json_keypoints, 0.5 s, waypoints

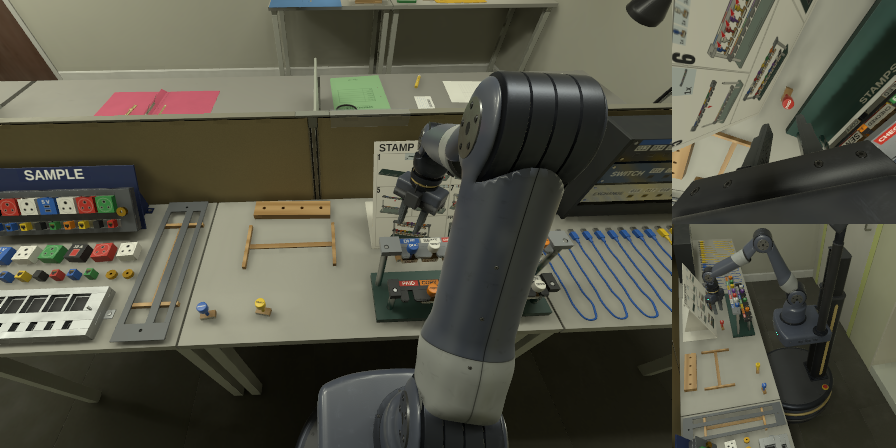R 494 -60 142, -12 11 -99, -70 -71 1, 36. Head -3 50. Camera 18 149 717, 64 -3 -77, -5 -100 0
{"arm": {"points": [508.7, -72.7, 260.0, 514.0, -39.7, 141.4, 474.5, -79.7, 141.8]}, "head": [-0.051, 0.871]}

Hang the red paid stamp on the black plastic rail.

{"arm": {"points": [497.3, -69.8, 181.9, 493.1, -34.4, 63.7, 463.9, -83.6, 63.9]}, "head": [-0.054, 0.872]}
